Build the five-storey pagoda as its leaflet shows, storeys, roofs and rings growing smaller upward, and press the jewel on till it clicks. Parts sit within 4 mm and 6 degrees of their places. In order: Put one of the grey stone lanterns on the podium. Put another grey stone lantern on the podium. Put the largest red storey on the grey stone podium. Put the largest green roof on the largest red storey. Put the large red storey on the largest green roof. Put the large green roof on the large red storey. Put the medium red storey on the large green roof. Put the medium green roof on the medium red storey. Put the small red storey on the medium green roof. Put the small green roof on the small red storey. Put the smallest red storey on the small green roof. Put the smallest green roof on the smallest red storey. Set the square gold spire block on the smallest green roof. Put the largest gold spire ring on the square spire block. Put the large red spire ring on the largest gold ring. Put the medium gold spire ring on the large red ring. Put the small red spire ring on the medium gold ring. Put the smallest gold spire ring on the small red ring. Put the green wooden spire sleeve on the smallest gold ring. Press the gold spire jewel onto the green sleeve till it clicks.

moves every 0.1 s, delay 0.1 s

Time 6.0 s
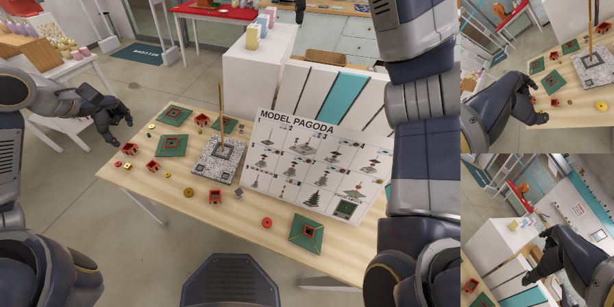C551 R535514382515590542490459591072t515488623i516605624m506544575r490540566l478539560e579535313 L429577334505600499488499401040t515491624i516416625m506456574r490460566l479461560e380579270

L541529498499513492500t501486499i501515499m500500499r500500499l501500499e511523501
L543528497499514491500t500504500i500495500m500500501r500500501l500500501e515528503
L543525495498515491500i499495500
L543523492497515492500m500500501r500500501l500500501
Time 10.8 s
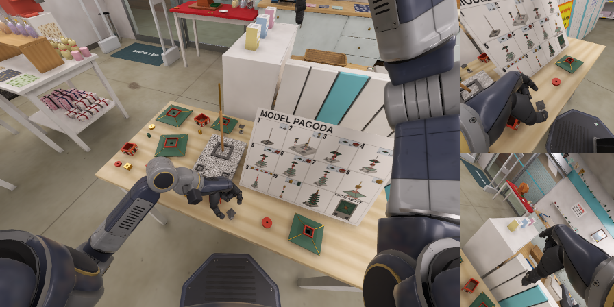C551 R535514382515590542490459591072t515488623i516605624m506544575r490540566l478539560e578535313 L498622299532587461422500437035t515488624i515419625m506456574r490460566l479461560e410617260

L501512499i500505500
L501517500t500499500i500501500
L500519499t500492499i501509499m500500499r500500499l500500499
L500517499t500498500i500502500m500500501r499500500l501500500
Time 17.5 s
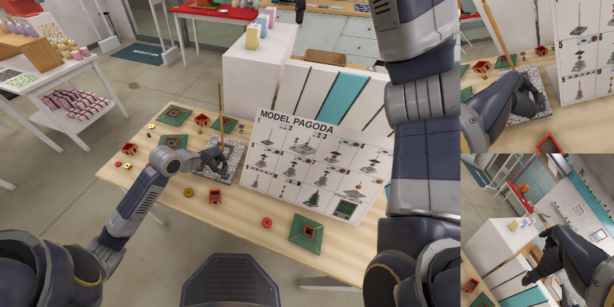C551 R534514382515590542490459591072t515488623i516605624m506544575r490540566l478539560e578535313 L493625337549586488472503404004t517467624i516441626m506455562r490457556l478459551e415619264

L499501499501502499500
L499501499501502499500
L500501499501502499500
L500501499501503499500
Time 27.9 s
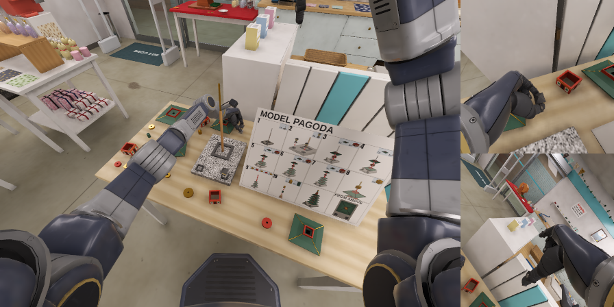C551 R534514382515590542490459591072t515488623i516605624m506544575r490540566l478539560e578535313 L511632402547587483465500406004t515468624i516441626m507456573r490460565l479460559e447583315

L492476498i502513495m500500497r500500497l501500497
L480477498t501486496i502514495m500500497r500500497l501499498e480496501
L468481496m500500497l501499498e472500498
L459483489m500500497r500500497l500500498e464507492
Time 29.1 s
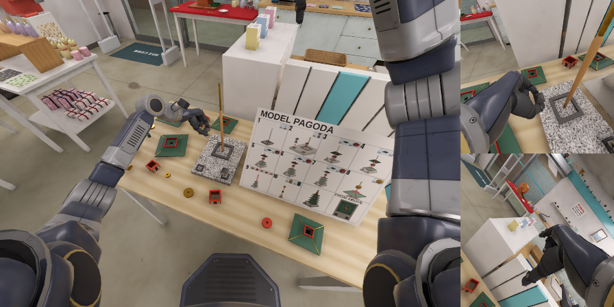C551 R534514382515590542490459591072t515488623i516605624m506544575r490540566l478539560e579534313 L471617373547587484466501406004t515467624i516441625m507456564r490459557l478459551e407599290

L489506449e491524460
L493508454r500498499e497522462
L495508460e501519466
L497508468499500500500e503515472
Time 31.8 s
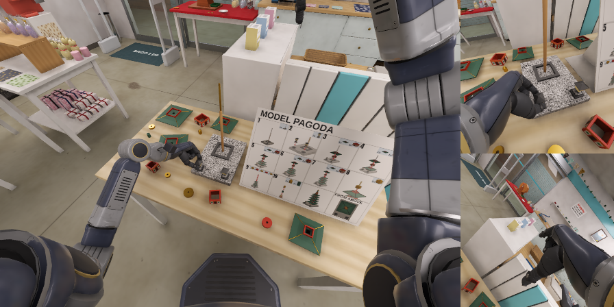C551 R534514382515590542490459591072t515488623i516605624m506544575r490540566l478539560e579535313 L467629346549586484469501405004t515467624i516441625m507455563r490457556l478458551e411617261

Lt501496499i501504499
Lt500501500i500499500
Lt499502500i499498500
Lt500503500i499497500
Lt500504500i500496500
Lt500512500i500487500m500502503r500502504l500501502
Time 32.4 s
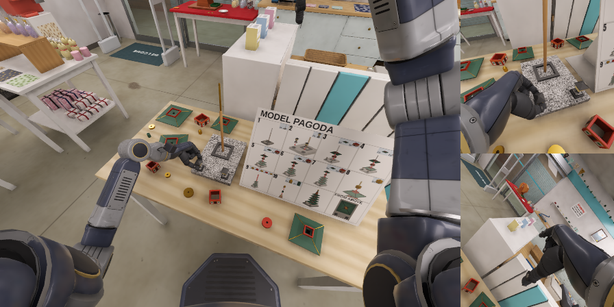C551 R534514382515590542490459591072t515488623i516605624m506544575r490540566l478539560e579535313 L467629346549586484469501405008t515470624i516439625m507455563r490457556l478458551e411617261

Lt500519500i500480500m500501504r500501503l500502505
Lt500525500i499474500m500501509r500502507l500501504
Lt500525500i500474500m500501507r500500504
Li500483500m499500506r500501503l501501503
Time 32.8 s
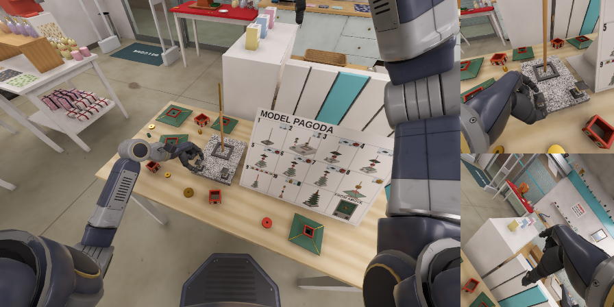C551 R534514382515590542490459591072t515488623i516605624m506544575r490540566l478539560e579535313 L467629346549586484469501405041t515492625i515415626m507457570r490459561l478460555e411617261

Lr500500502
Lr500500502l501501503
Lm500500501r500500502
L500498499r500500502
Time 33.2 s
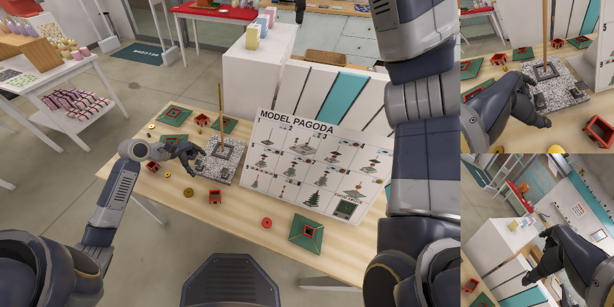C551 R534514382515590542490459591072t515488623i516605624m506544575r490540566l478539560e579535313 L467629346549586484469501405060t515505624i515402626m506456574r490459564l479461559e411617261

L497493500l500500501
L493486503501499500500r500501501
L490481511500497500500
L489478519500494500500
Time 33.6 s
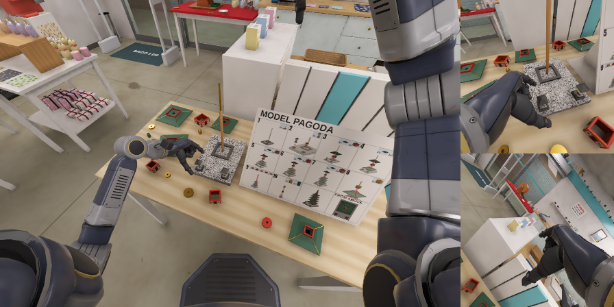C551 R534514382515590542490459591072t515488623i516605624m506544575r490540566l478539560e579535313 L464624349549586486471501404060t515505624i515402626m506457574r490460566l479461559e408614264

L492481531500488501500
L495485539500484501500e493484528
L498489540500482500500e497486527
L499492539501481500500e502489524
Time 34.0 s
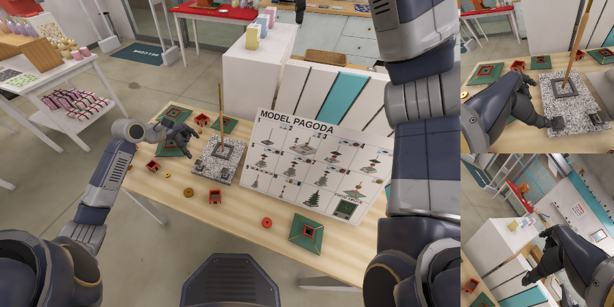C551 R534514382515590542490459591072t515488623i516605624m506544575r490540566l478539560e579535313 L461617363550586494488500401060t515505624i515402626m506457574r490460566l479461559e405609273

L500494537501481500500
L500495534500481500500
L500497533500481501500
L500497533501481501500
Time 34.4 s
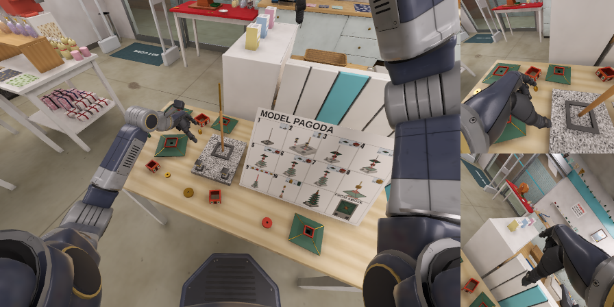C551 R534514382515590542490459591072t515488623i516605624m506544575r490540566l478539560e579534313 L461615381550586510520500402060t515505624i515402626m506457574r490460566l479461559e408604286

L500498533501481500500
L500499534500481500500
L501501534500481501500e516485526
L501503535500481501500e518483527
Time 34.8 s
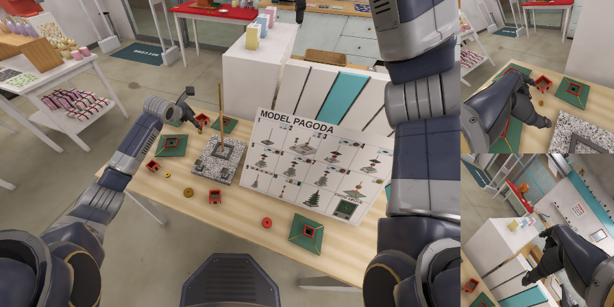C551 R534514382515590542490459591072t515488623i516605624m506544575r490540566l478539560e578534313 L461614395546586521543499410060t515505624i515402626m506457574r490460566l479461559e413600293

L500506537500481501500e523482527
L500509538500482501500e528482525
L500513533501484501500e527483522
L499516526501488500500
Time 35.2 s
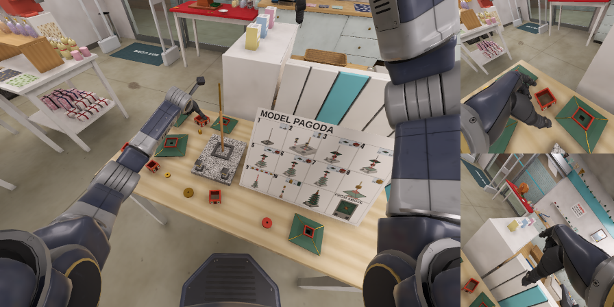C551 R534514382515590542490459591072t515488623i516605624m506544575r490540566l478539560e578534313 L461619414537587534568500426060t515505624i515402626m506457574r490460566l479461559e425591307

L499517518501491500500
L499517511500493501500
L499515504500496501500
L499510500
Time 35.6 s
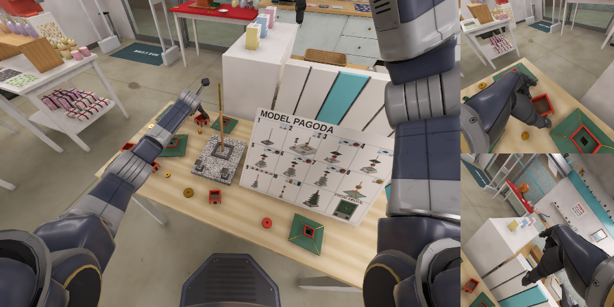C551 R534514382515590542490459591072t515488623i516605624m506544575r490540566l478539560e578534313 L460626420533587537575500434060t515505624i515402626m506457574r490460566l479461559e431588310

L499505499
hold
hold
hold
L500507499t500495500i500504500
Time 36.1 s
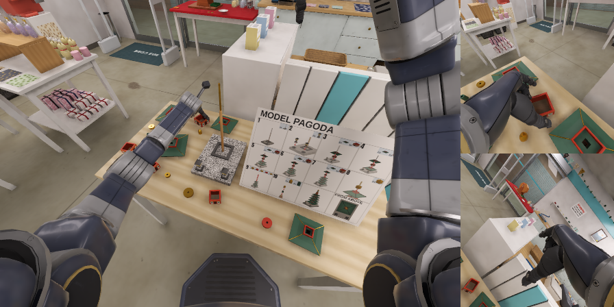C551 R534514382515590542490459591072t515488623i516605624m506544575r490540566l478539560e578534313 L460627420533587537575500434060t515505624i515402626m506457574r490460566l479461559e432589310

L500514500
L500516500t500495500
L500514499t500497500i500503500
L499511498t500496500i500503500
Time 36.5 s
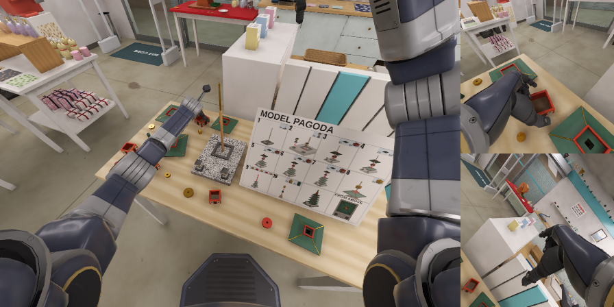C551 R534514382515590542490459591072t515488623i516605624m506544575r490540566l478539560e578534313 L460633421533587537575500434053t515499624i515406626m506457574r490460566l479461559e434590310

L500506498t500499500i500502500
L500502499t500496500i500503500
Lt500501500i499500500
hold
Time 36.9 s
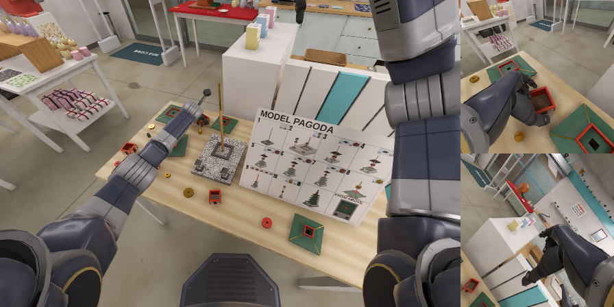C551 R534514382515590542490459591072t515488623i516605624m506544575r490540566l478539560e578534313 L460636421533587537575500434048t515496624i515410626m506457574r490460566l479461559e434591309

Li500499500
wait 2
Lt500492500i500506500
Lt500489500i500510500
Lt500489500i500510500
Lt500490500i500510500
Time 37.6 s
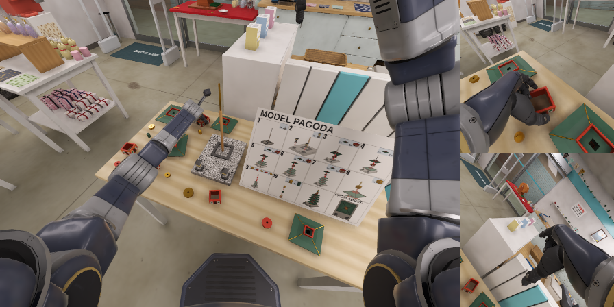C551 R534514382515590542490459591072t515488623i516605624m506544575r490540566l478539560e578534313 L460636421533587537575500434039t516490625i515416626m506457574r490460566l479461559e434591309

Lt500499500i500501500
Lt500495499i501505499m500500499r500500499l500500499
Lt500489499i501511499m500500497r500500497l501500497
Lt500487498i501513498
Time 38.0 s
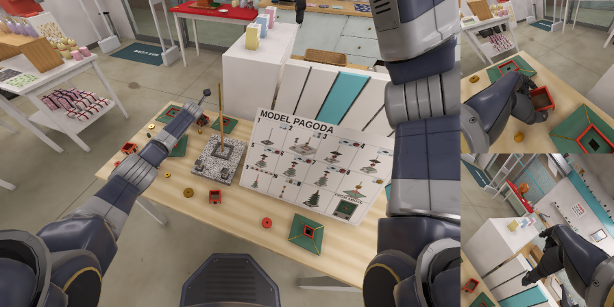C551 R534514382515590542490459591072t515488623i516605624m506544575r490540566l478539560e578534313 L460636421533587537575500434034t515487624i515420625m506457573r490460565l479461558e434591309

L500497499t501485498i501515498m500500497r500500497
L500494498t501484498i501515498m500500497r500500497l501499497
L500486498500501500500m500500497
L501477497500502500500m500500497r500500497
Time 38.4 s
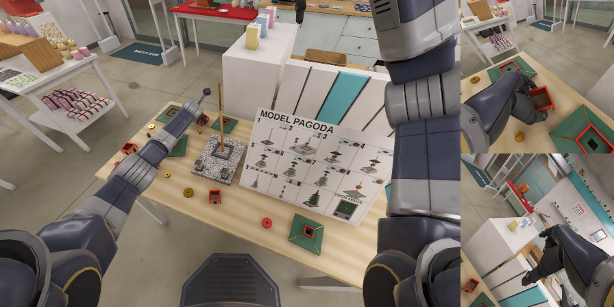C551 R534514382515590542490459591072t515488623i516605624m506544575r490540566l478539560e578534313 L460634420533587537575500434033t515486624i515420625m506457570r490460561l479461555e434591309

L502466494500505500500m500500497r500500497l500500498
L504457489500509500500e484493500
L506451486500512499500m500500497r500499497l500500498e482491501
L508450485500514500500e484490501
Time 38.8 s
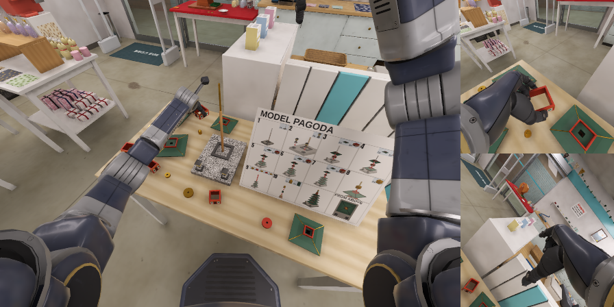C551 R534514382515590542490459591072t515488623i516605624m506544575r490540566l478539560e579535313 L462616416538587533566500425033t515486624i515420625m506456566r490460558l479460553e427588309

L509450484500516500500e486488502
L509449484500518500500m500499498r499499499l500499499e487485503
L509450483500519500500e489483504
L509452483499519500500e491481505
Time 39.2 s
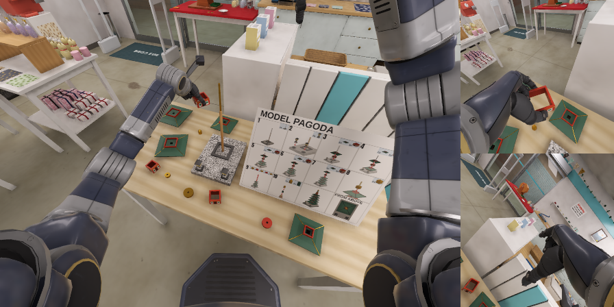C551 R534514382515590542490459591072t515488623i516605624m506544575r490540566l478539560e579535313 L467594409544587523545501411033t515486624i515420625m506456563r490459557l479459551e420583310

L509453483499518499500m500499499r500498499l500499500
L510455482500518499500
L510456481500519500500
L511456480500519500500
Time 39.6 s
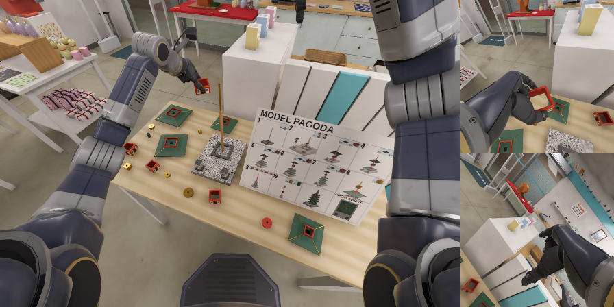C551 R534514382515590542490459591072t515488623i516605624m506544575r490540566l478539560e578534313 L471574401549587509518500402034t515486624i515420625m506455562r490457556l478459551e418574312

L513456477500519500500
L514458474500518500500e501476506
L516460471500518500500e501476505
L518463468500517500500
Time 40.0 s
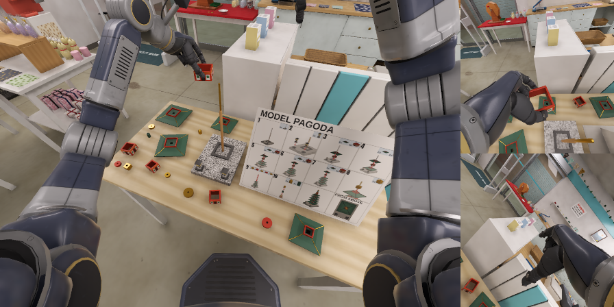C551 R534514382515590542490459591072t515488623i516605624m506544575r490540566l478539560e578534313 L476558391549587497494500400034t515486624i515420625m506455562r490457556l478459551e418566315

L520470466499515499500
L519479466499512500500
L517487469500509500500
L515494473500507500500
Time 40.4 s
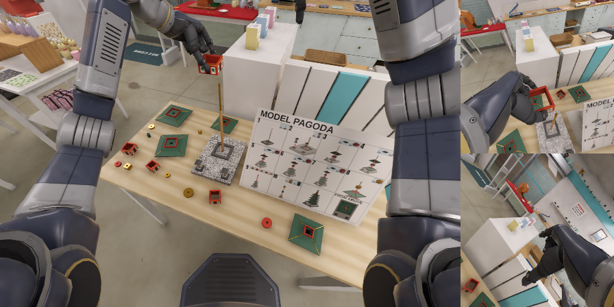C551 R534514382515590542490459591072t515488623i516605624m506544575r490540566l478539560e578535313 L485546375548587486472500404034t515486624i515420625m506455562r490457556l478459551e420561316

L511501479499505500500
L508507485500503499500
L504514491500502499500
L501520496
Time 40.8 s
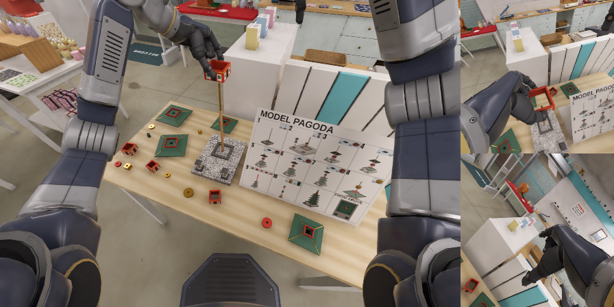C551 R534514382515590542490459591072t515488623i516605624m506544575r490540566l478539560e578535313 L489549368547587484467500406034t515486624i515420625m506455562r490457556l478459551e420565316

L500527499e495519494
L500535499
L500540499
L500542499
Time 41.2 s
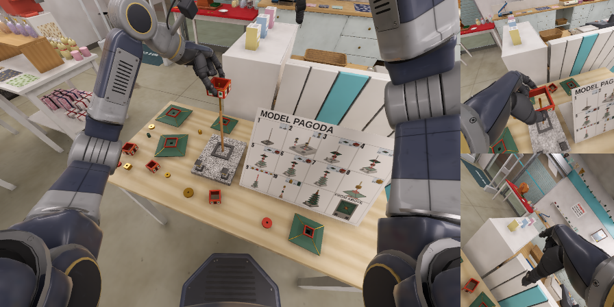C551 R534514382515590542490459591072t515488623i516605624m506544575r490540566l478539560e578534313 L489562368547586483466500406034t515486624i515420625m506455562r490457556l478459551e419573313

L500543499
L500543499t502484498
L500543498e497526484
L499543499
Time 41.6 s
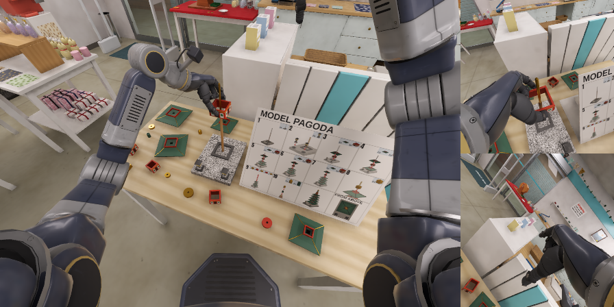C551 R534514382515590542490459591072t515488623i516605624m506544575r490540566l478539560e578534313 L489583368547586483466500406034t516486624i515420625m506455562r490457556l478459551e418589305

L499542499
L500542499
L500543499500500501500
L500543499
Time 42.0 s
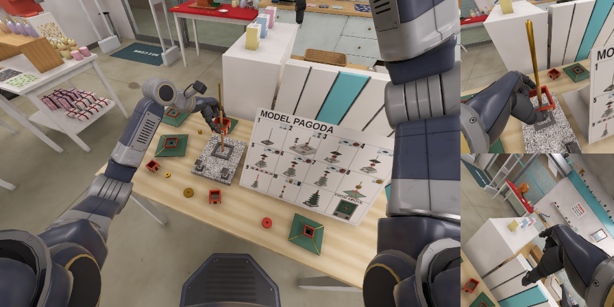C551 R534514382515590542490459591072t515488623i516605624m506544575r490540566l478539560e578534313 L489603368547587483466500406034t516486624i515420625m506455562r490457556l478459551e419600297

L500542499e502518483
L500540498e502516484
L500535499e503513486
L500528499
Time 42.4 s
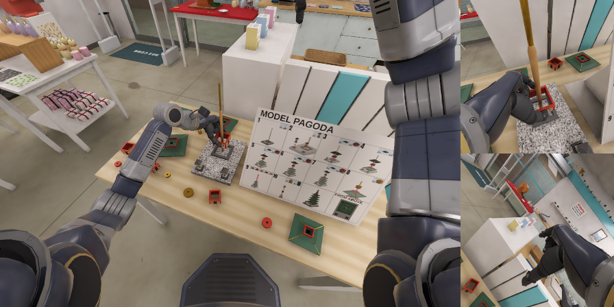C551 R534514382515590542490459591072t515488623i516605624m506544575r490540566l478539560e578534313 L489620368547587483466500406034t516486624i515420625m506455562r490457556l478459551e420607290

L500520499
L500513499
L500507499
L500502499
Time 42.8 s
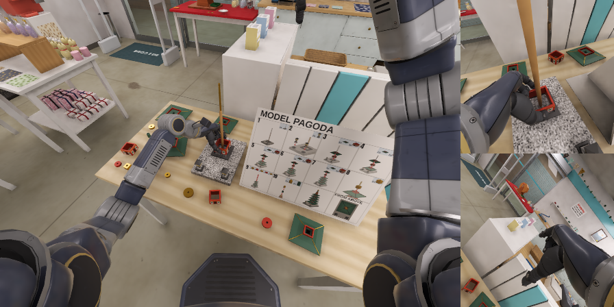C551 R534514382515590542490459591072t515488623i516605624m506544575r490540566l478539560e578535313 L489627368547587483466500406034t516486624i515420625m506455562r490457556l478459551e421610288

hold
hold
L500501499499501496500
L500504498498501492500
L499505498498500494500
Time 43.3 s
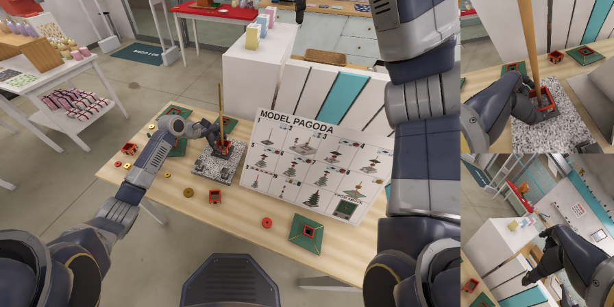C551 R534514382515590542490459591072t515488623i516605624m506544575r490540566l478539560e578535313 L489628368550585482465500406034t516486624i515420625m506455562r490457556l478459551e421611286

L499504499499500498500
L499501500
L498500500
L498501500
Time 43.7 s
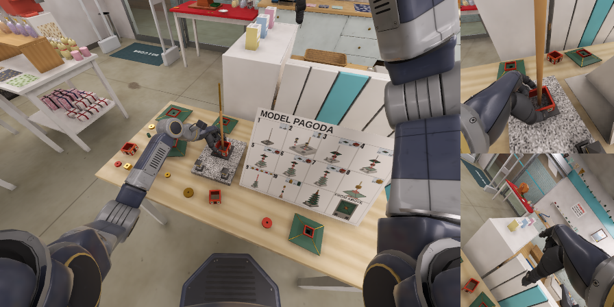C551 R534514382515590542490459591072t515488623i516605624m506544575r490540566l478539560e578535313 L489629368553582480465500406034t516486624i515420625m506455562r490457556l478459551e421611286

L500502499501500501500
L502503498501500504500
L502503498502500506500t499485498
L502501498502500505500
